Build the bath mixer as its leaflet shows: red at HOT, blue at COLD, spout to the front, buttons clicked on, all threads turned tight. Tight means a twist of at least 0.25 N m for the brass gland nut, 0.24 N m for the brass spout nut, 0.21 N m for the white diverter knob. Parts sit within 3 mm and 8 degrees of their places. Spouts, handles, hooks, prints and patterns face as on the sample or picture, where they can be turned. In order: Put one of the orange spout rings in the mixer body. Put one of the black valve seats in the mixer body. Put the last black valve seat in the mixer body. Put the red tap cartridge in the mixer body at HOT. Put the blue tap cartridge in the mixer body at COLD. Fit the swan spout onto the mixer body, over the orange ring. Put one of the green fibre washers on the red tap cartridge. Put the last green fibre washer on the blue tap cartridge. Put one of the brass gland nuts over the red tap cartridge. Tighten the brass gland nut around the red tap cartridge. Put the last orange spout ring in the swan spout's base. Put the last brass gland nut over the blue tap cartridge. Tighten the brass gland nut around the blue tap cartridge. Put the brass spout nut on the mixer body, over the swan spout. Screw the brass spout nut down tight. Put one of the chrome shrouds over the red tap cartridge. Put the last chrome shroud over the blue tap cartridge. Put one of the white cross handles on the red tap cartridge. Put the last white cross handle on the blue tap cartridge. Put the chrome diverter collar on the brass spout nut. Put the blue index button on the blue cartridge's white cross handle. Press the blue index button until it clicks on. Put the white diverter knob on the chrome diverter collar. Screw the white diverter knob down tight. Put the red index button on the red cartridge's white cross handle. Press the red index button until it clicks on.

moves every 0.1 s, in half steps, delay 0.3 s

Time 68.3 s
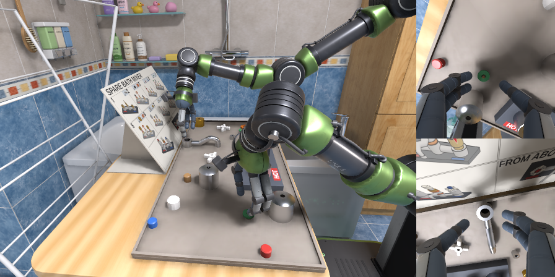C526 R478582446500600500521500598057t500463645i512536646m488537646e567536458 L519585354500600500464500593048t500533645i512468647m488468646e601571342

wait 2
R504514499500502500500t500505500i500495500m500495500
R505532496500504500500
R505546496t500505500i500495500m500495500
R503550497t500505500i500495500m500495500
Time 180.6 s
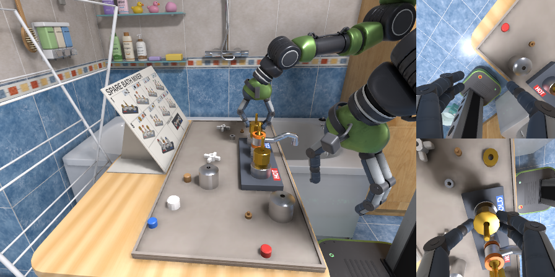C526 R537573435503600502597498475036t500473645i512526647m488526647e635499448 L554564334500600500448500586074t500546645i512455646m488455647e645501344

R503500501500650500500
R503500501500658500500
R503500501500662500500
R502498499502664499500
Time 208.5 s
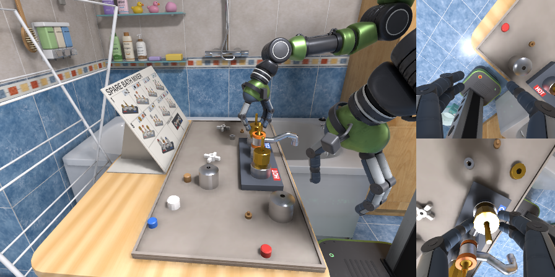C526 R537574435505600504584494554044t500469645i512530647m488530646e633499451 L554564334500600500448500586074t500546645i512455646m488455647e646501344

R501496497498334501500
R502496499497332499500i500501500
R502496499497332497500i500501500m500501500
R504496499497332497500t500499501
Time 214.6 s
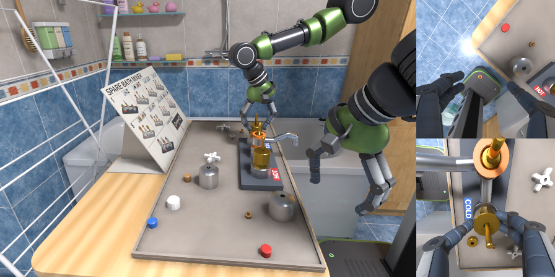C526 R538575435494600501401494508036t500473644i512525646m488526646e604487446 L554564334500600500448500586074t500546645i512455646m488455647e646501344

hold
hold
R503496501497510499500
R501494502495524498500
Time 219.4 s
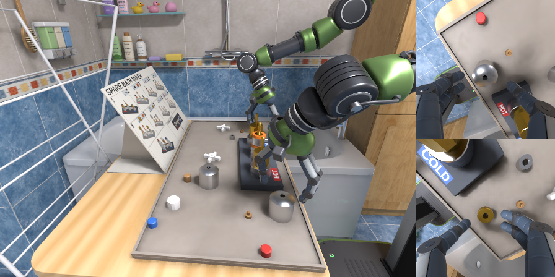C526 R549587464500600500422500562049t500466645i512533647m488532646e610490461 L538577355500600500422500563074t500546645i512455646m488455647e635501343

R504514499t500504500i500495500m500495500
R502506499t500504500i500495500m500495500
Rt500504500i500495500m500495500
Rt500504500i500495500m500495500
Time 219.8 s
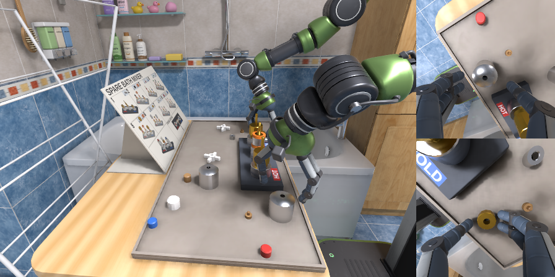C526 R549592463500600500422500563039t500471645i512528647m488527646e606487461 L537577355500600500422500563074t500546645i512455646m488455647e635501343

Rt500504500i500495500m500500501
Rt500499500i500495500m500501500
Rt500502499i500498499m500496499
Rt500507498i500495498m500492498
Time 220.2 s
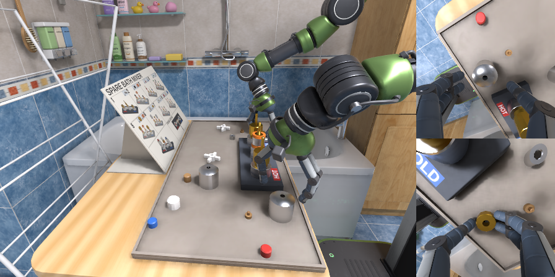C526 R549593463500600500422500563031t500475645i512522647m488524647e605487461 L537577355500600500422500563074t500546645i512455646m488455647e635501343

Rm500494498
Rt500508498i500495498m500494498
Rt500509498i500494498m500493498
hold
R502494499m500492498
R502472499t500509497i500493498
R501448497500498504500
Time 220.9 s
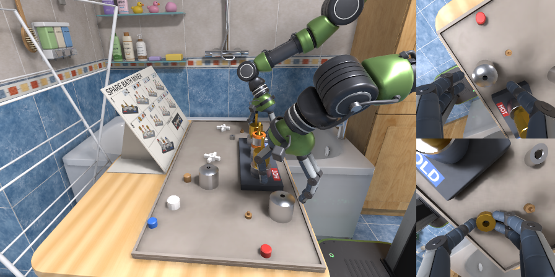C526 R550593463500600500422500563028t500476645i512521646m488522647e605487461 L537577355500600500422500563074t500546645i512455646m488455647e635501343

R502428493503488518500t500510497
R503418490504478533500
R504416483508466548500t500510497i500492498m500490497
R504414477512456560500t500512497i500491498m500489497
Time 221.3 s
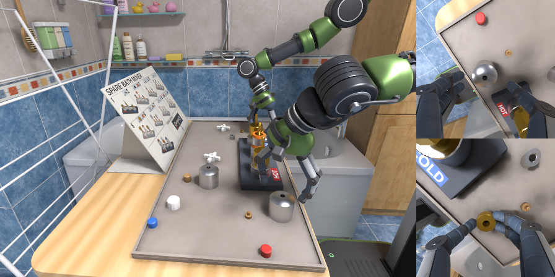C526 R549588463498600500422498562028t500476645i512521646m488522647e612491460 L537577355500600500422500563074t500546645i512455646m488455647e635501343

R500414468518444557500
R495414459522434547500i500491497
R490418450526424535500
R486426446528418523500
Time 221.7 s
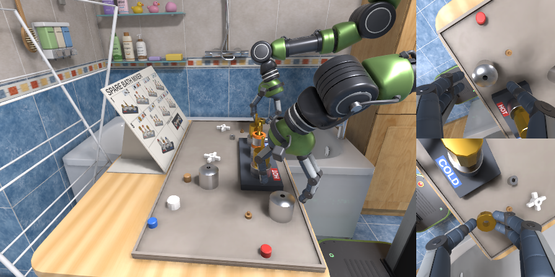C526 R549575460471596502415474545028t500477645i512520647m488522647e633499455 L538577355500600500422500563074t500546645i512455646m488455647e635501343

R483436440531416514500
R483444438533414507500
R484452436534414504500
R483456434534414504500
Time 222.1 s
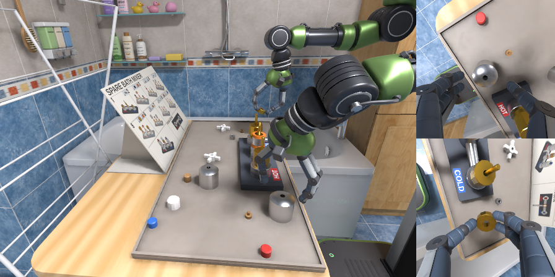C526 R546564453456590500410456503027t500477645i512520646m488522647e641500452 L537577355500600500422500563074t500546645i512455646m488455647e635501343

R483464434535414502500
R481466434535416502500
R481472434533416498500
R481474434534416493500
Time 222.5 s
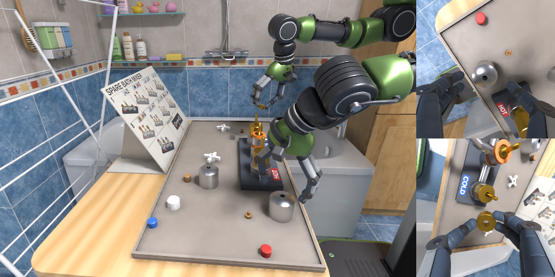C526 R543557443455589496421458456027t500477645i512520646m488522647e640500450 L537577355500600500422500563074t500546645i512455646m488455647e635501343

R481478434532414490500
R480480437533416485500
R480482437531416480500
R482484441530418473500
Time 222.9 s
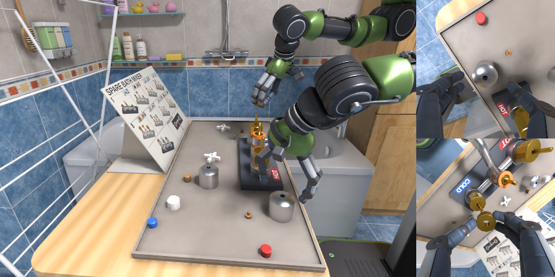C526 R540553433460591493448471420028t500477645i512520646m488522647e636499447 L537577355500600500422500563074t500546645i512455646m488455647e635501343

R482486443528418468500
R481490445524420463500
R482492447522420462500
R483494449519418465500
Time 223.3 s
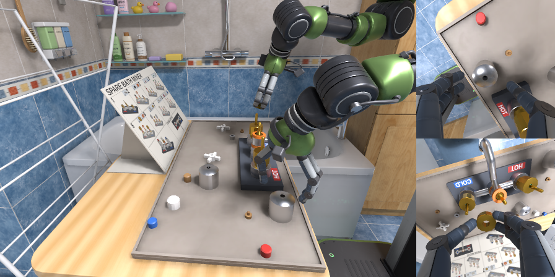C526 R537551423475597493485490402028t500477645i512520646m488522647e629497442 L537577355500600500422500563074t500546645i512455646m488455647e635501343

R487496454515420473500
R489500461510428481500
R493506471505442492500
R497514482503462497500
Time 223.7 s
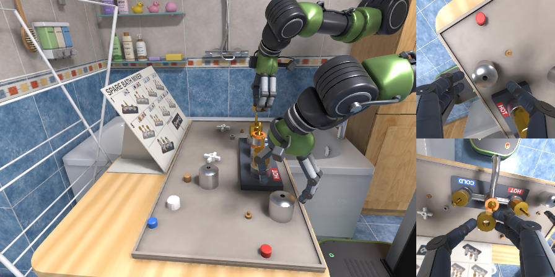C526 R535550415496600498526499404027t500477645i512520646m488522647e620493437 L537577355500600500422500563074t500546645i512455646m488455647e635501343

R501516491500478500500
hold
R502506499
hold
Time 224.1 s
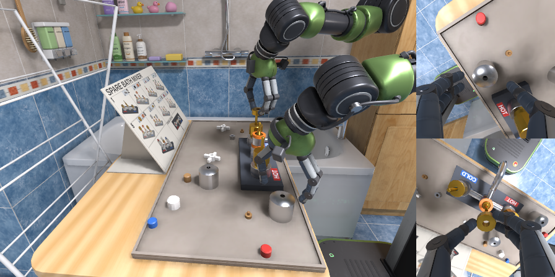C526 R534552411500600500550500413027t500477645i512520646m488522647e620493435 L538577355500600500422500563074t500546645i512455646m488455647e635501343

hold
R503498501500500500500
hold
hold
hold
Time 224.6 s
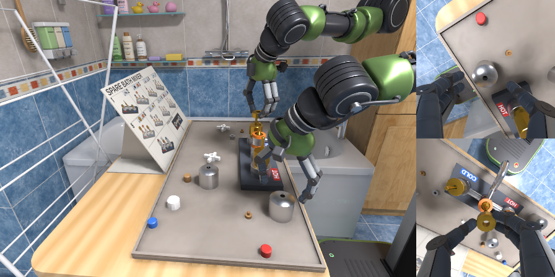C526 R534553411500600500551500414027t500477645i512520646m488522647e620493435 L537577355500600500422500563074t500546645i512455646m488455647e635501343

hold
hold
R501498502
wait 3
R508502503
R513508506501500502500
R516514507503500503500
R513516506
R508516505
R506516504
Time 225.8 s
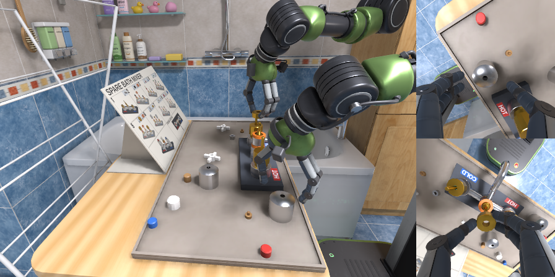C526 R534554412500600500551500414027t500477645i512520646m488522647e621494436 L537577355500600500422500563074t500546645i512455646m488455647e635501343

R503520503
R503524501
R503530501
R503532501
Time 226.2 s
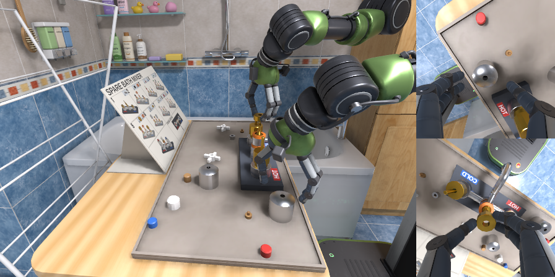C526 R535556412499600501551502414027t500477645i512520646m488522647e622494436 L537577355500600500422500563074t500546645i512455646m488455647e635501343

R503536501
R503536501
R503532501
R503524501
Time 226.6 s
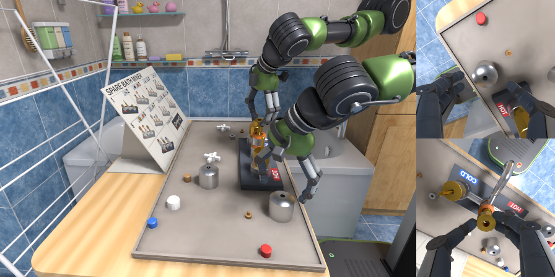C526 R535561412499600501551502414027t500477645i512520646m488522647e621494436 L537577355500600500422500563074t500546645i512455646m488455647e635501343

R503514501
hold
hold
hold
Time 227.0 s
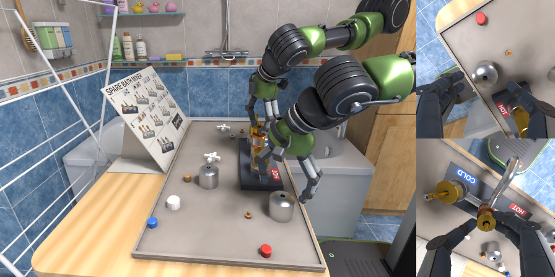C526 R535566412499600501552502414027t500477645i512520646m488522647e621493435 L537577355500600500422500563074t500546645i512455646m488455647e635501343

hold
R501500502500510500500t500518493i500487496m500484495
R501498502500522500500t500522491i500484495m500481494
R501498502500548500500t500523490i500483494m500480493
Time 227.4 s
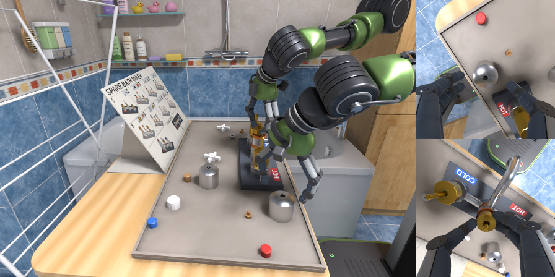C526 R536566412499600501552502414027t500477645i512520646m488522647e621493435 L538577355500600500422500563074t500546645i512455646m488455647e635501343

R500498500500574500500
R500498500501608502500m500479492
R499498498501636502500i500482494
R499498498503656501500t500523490
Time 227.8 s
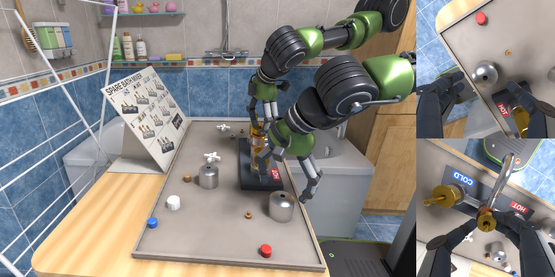C526 R536566412499600501535501406026t500478644i512520646m488522647e617492434 L538577355500600500422500563074t500546645i512455646m488455647e635501343

R498498501502666499500m500479492
R498498501503670497500t500524490
R497498503501672497500
R498498505501672497500
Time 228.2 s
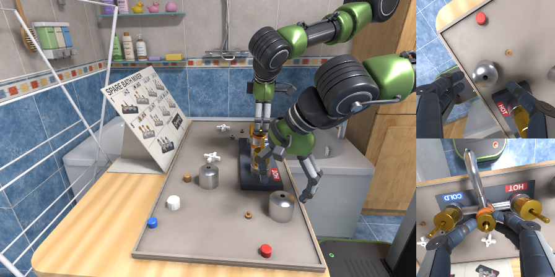C526 R536567412499600501463500407026t500477644i512519646m488521646e604484430 L538577355500600500422500563074t500546645i512455646m488455647e635501343

R498498505501674497500
R498498507501674497500t500526489
R500498506501674497500
R500498506499672498500
